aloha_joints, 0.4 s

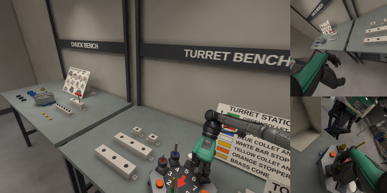R joints 81 42 -99 50 121 -96 -130, 479 -321 119, 0 -3 -100, -71 70 -2, 35, tips 14 20 124, 24 70 125, 6 70 126, -10 40 66, -21 39 59. L joints 41 84 -17 110 78 -80 22, 455 406 382, -2 2 -100, -100 -1 1, 43, tips 15 -17 125, 24 -76 125, 6 -76 125, -10 -41 66, -22 -39 59. Torso joints 359. Base. Head -8 22. Camera 105 -13 632, 91 -14 -40, -15 -99 0
[0.721, 1.464, -0.299, 1.921, 1.367, -1.394, 0.388, 0.45, 0.015, -0.017, 0.125, 0.024, -0.076, 0.125, 0.006, -0.076, 0.125, -0.010, -0.041, 0.066, -0.022, -0.039, 0.059, 1.407, 0.733, -1.722, 0.877, 2.119, -1.676, -2.266, 0.37, 0.014, 0.020, 0.124, 0.024, 0.070, 0.125, 0.006, 0.070, 0.126, -0.010, 0.040, 0.066, -0.021, 0.039, 0.059, 0.359, 0.000, 0.000, 0.000, -0.148, 0.384]

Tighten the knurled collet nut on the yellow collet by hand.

[0.725, 1.456, -0.301, 1.919, 1.360, -1.400, 0.387, 0.45, 0.015, -0.017, 0.125, 0.024, -0.076, 0.125, 0.006, -0.076, 0.125, -0.010, -0.041, 0.066, -0.021, -0.039, 0.059, 1.365, 1.040, -1.670, 1.235, 2.219, -1.186, -1.584, 0.19, 0.018, 0.056, 0.112, 0.022, 0.050, 0.119, 0.005, 0.051, 0.118, -0.010, 0.040, 0.061, -0.020, 0.039, 0.055, 0.359, 0.000, 0.000, 0.000, -0.148, 0.385]
